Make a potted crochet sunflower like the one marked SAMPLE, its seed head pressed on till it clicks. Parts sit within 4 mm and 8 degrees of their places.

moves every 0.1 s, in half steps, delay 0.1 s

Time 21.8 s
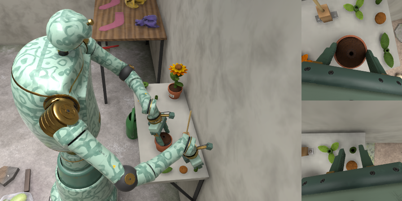C545 R569764409541590515534500406036e487710359 L529761442541590485465501406074e475717515

L498502500500500500510
hold
L500500500
hold
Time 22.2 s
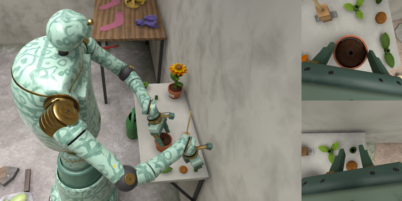C545 R569764409541590515534500406036e487710359 L529762442541590485465501406084e474717515

L498496500
L498476500500502500500
L502452502500504502500
L510428506504512504500
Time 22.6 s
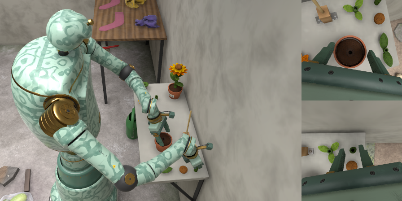C545 R569764409541590515534500406036e487710359 L529759442541590485464501407084e475716515

L520408508506520506500e534456501
L532406515508524508500e536448499
L542410519508526510460
L549414523506528510460
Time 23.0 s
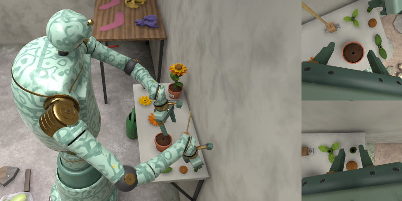C545 R569764409541590515534500406036e488710359 L536737445532593483448503415068e484704516

L555420527506530510468
L563428532506528510500
L569436532504526508500
L569452532504524506500
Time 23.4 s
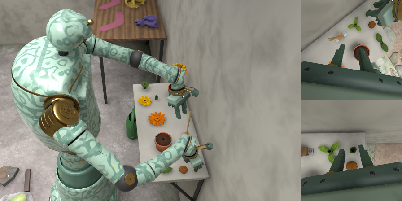C545 R569764409541590515534500406036e487710359 L550721452521596481430501428036e490689513

L559474529502518504500
L539500521502512502500
L522518513502506500500
L508516504500502498500
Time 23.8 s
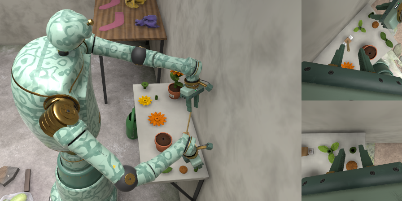C545 R569764409541590515534500406036e488710359 L559720456516597480423499436036e492682507

hold
L500500502
hold
L498502502
L494510506
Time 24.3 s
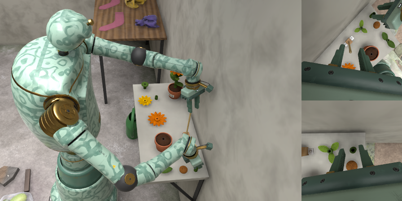C545 R569764409541590515534500406036e488710359 L560720456516597480423500436036e492683507

L490520510
L492532508
L496542504
L500542500
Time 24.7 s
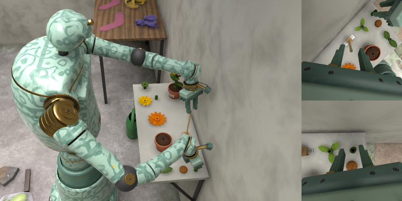C545 R569764410541590515534500406036e488710359 L558726458517597480423500436036e491688510

L498538500
L498520500
L498506500
hold
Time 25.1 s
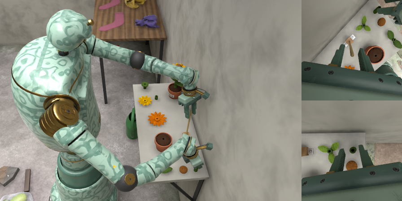C545 R569764409541590515534500406036e488710359 L558733458516597480423500436036e490691509

L500498500502500500471
hold
L498500500
hold
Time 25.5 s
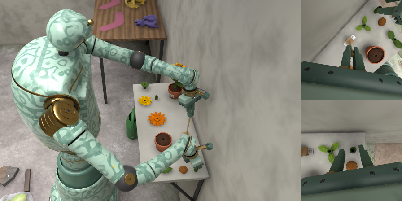C545 R569764409541590515534500406036e488710359 L559733458516597481423500436008e490690509

hold
L500500500500500500497
L500496500500500500505
L498480500
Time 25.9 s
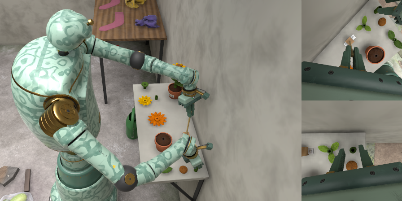C545 R569764409541590515534500406036e488710359 L559733458517597481423500436008e490690509

L498458500
L498436500
L496426500
L484432494
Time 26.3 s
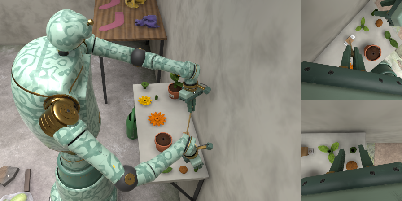C545 R569764409541590515534500406036e488710359 L558720458517597481423501436008e491685510

L466442485
L443452475
L423462466498502502500
L415474464
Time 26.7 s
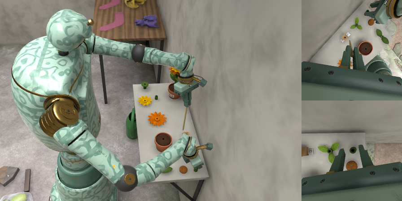C545 R569764409541590515534500406036e488710359 L547709453518596480423501436008e492683514

L411486462
L417502464
L427518468
L451530479
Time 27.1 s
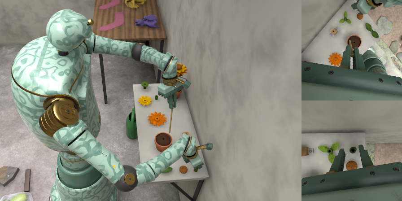C545 R569764409541590515534500406036e488710359 L529709445517596480423501437008e491684517

L474532489
L488520496500500502500
hold
hold
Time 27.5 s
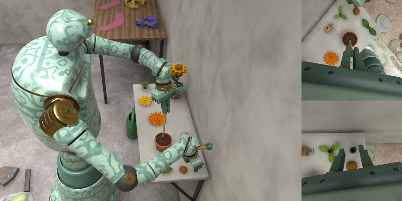C545 R569764409541590515534500406036e488710359 L526714444516597480423500437008e490687517

hold
L500500500
L502502498
L504506496
L504508498
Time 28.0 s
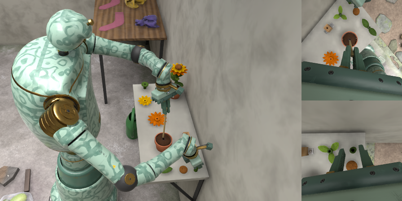C545 R569764409541590515534500406036e488710359 L526714444516597480423500437008e490687517

L502510500
L500510500
L498510500
L498510500
